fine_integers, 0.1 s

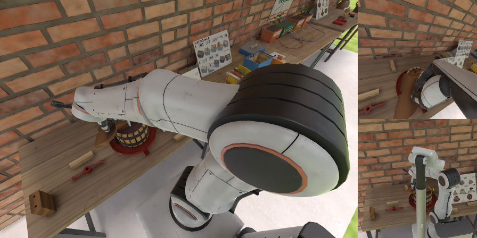R 510 107 321, 11 27 -96, 73 -67 -10, 1, tips 21 51 176, 22 83 178, 9 64 89, -15 61 79, -31 59 72. Base. Camera 1 110 862, 50 -39 -77, -62 -79 0
50967,10711,32103,-26806,-11601,-3129,135,2126,5080,17618,2241,8264,17791,934,6426,8875,-1462,6051,7941,-3100,5915,7237,0,0,0

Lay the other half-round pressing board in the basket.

50268,9299,31442,-28040,-9341,-3241,0,2383,6740,17060,2439,6801,17295,926,6421,8854,-1417,6034,7940,-3029,5905,7244,0,-3,-1
